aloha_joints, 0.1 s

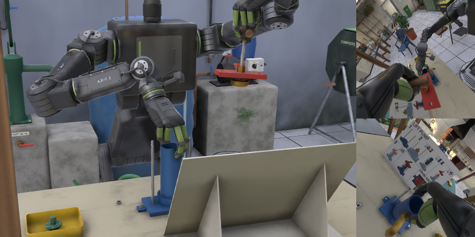R joints 67 38 -62 110 47 -83 48, 525 -113 163, 2 0 -100, 97 25 2, 50, tips 15 14 124, 24 78 125, 6 79 125, -11 43 56, -22 42 51. L joints 114 22 -77 51 127 -98 -48, 519 94 445, -1 0 -100, 4 100 0, 0, tips 15 -41 123, 24 -53 124, 5 -50 123, -10 -43 56, -22 -42 51. Torso joints 404. Base. Camera 1591 -519 612, -89 35 -30, 36 93 1
[1.996, 0.379, -1.350, 0.888, 2.215, -1.718, -0.837, 0.00, 0.015, -0.041, 0.123, 0.024, -0.053, 0.124, 0.005, -0.050, 0.123, -0.010, -0.043, 0.056, -0.022, -0.042, 0.051, 1.168, 0.657, -1.074, 1.918, 0.829, -1.454, 0.834, 0.52, 0.015, 0.014, 0.124, 0.024, 0.078, 0.125, 0.006, 0.079, 0.125, -0.011, 0.043, 0.056, -0.022, 0.042, 0.051, 0.404, 0.000, 0.000, 0.000]

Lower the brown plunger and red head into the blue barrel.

[2.001, 0.379, -1.347, 0.888, 2.218, -1.720, -0.834, 0.00, 0.024, -0.072, 0.106, 0.018, -0.029, 0.112, 0.005, -0.047, 0.122, -0.010, -0.042, 0.056, -0.021, -0.041, 0.051, 1.176, 0.648, -1.075, 1.901, 0.839, -1.463, 0.825, 0.36, 0.017, 0.052, 0.113, 0.022, 0.059, 0.121, 0.005, 0.060, 0.119, -0.011, 0.043, 0.056, -0.022, 0.042, 0.051, 0.405, 0.000, 0.000, 0.000]
